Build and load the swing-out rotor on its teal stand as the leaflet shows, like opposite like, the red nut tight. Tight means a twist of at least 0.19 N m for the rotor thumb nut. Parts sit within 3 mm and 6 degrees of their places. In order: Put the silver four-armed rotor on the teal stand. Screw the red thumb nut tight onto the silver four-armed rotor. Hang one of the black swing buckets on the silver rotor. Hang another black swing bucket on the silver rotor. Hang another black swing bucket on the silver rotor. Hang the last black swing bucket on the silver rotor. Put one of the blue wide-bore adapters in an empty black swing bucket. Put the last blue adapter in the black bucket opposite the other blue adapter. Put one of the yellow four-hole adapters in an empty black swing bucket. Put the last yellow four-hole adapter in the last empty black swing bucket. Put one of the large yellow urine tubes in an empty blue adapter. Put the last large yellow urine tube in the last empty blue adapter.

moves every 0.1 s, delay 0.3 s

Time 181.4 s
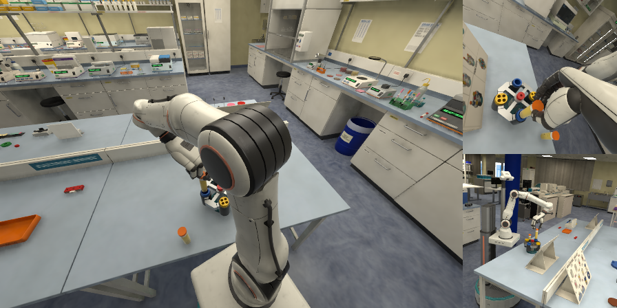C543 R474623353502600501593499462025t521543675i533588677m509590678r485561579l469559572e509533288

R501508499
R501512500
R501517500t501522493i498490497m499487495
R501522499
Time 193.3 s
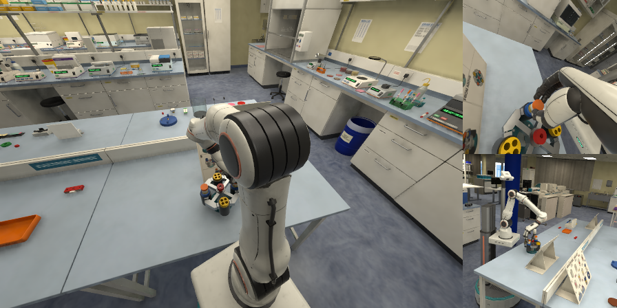C543 R510645363503600499593497463025t521545676i533590678m508592677r486561580l469559572e515533290

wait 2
Rt501510497i499495498m500494498
R501499500t499500500i500499500m500499500
R501498500t500499500i500501500m500501500
R500496500t500499500i500502500m500502500
R500489500t500499500i500503500m500502500
R501480500t500498500i500503500m500503500
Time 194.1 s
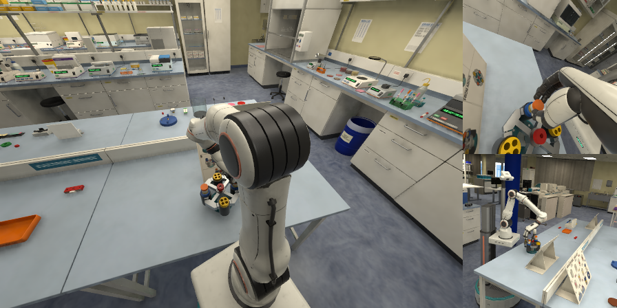C543 R510644363503600499593497463026t521544676i534590677m508593677r486561580l469559572e515533290

R501470499t500490500i500508500m500508500r500500504l501498504
R500463499t501485500i500513500m500513500r500498505l500498504
R500459500m501509500r500497510l501497508
R501459500l500499505
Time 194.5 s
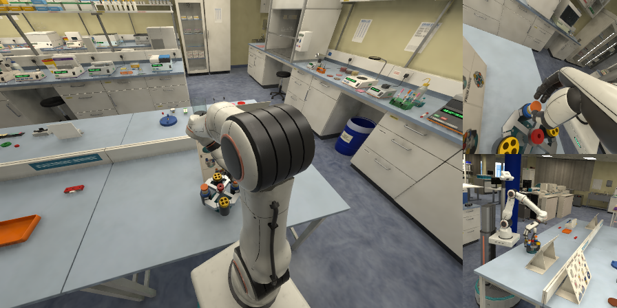C543 R510640363503600499593497462031t521542676i534594678m508595678r486561580l469559572e516532288

R501463500t500497500r500500505l501500504
R500469500r500500503l501500502
R500478500r500500503l501500502
R500486500l500500502
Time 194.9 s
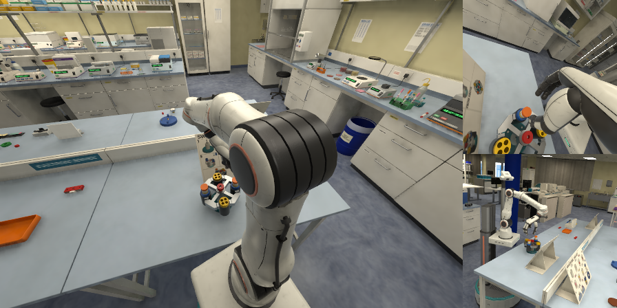C543 R510623363503600499593497462058t521528676i534606678m509607678r486558589l469556580e519531282

R501493500r500499502l500500502
hold
Rl501499501
Rl501499501
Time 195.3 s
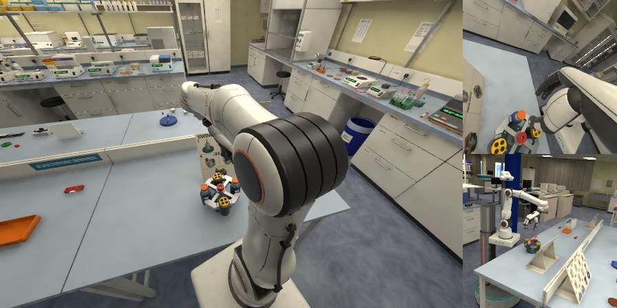C543 R510612363503600499593497462059t521526676i534607678m509607678r486558593l469556582e520531280

hold
hold
hold
hold
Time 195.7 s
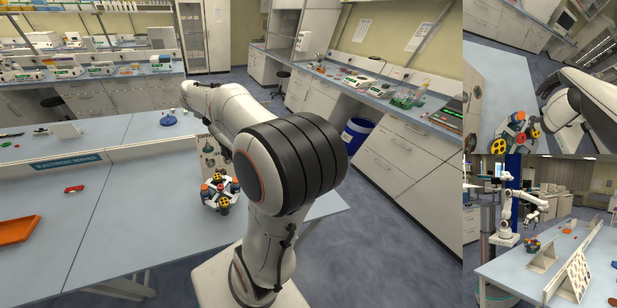C543 R510612363503600499593497462059t521526676i534607678m509607678r486557594l470556584e520531280

hold
hold
hold
hold
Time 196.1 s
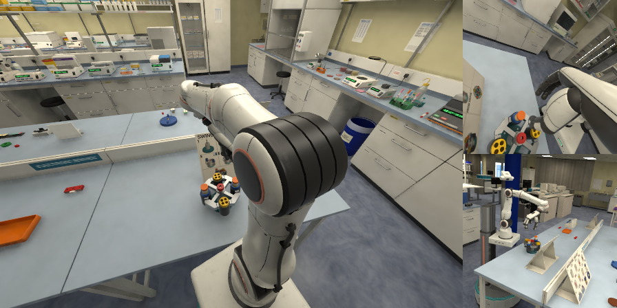C543 R510612363503600499593497462059t521526676i534607678m509607678r486557594l470555584e520531280

done
